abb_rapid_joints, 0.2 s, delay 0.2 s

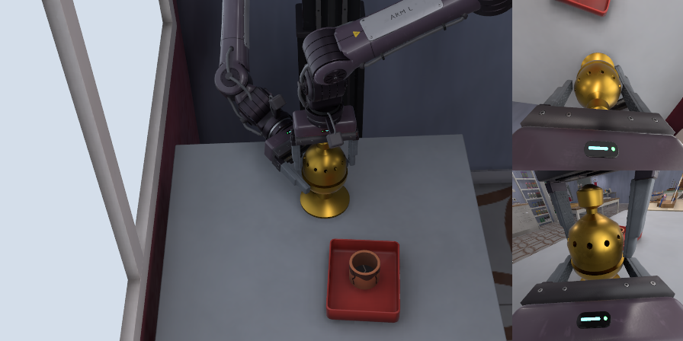R joints -26 -6 5 82 -45 13 154, 392 -37 926, 77 62 -17, 62 -78 0, 89. L joints 70 6 -104 81 -71 -17 -9, 394 -35 966, 0 0 -100, 9 -100 0, 94. Torso joints 945. Camera 1510 -74 2175, -67 -6 -74, -1 100 -7
T_ROB_R: MoveAbsJ [-26.0,-5.7,4.7,81.8,-45.2,12.8,153.6], vmax, fine, tool0;
T_ROB_R: g_MoveTo 89.4;
T_ROB_L: MoveAbsJ [70.3,5.5,-103.8,81.3,-71.3,-16.9,-9.5], vmax, fine, tool0;
T_ROB_L: g_MoveTo 93.5;
Set_torso [945.5];

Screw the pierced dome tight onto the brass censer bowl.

T_ROB_R: MoveAbsJ [-26.0,-5.6,4.7,81.7,-45.3,12.9,153.6], vmax, fine, tool0;
T_ROB_R: g_MoveTo 79.0;
T_ROB_L: MoveAbsJ [67.9,6.0,-100.6,80.5,-73.5,-19.5,40.0], vmax, fine, tool0;
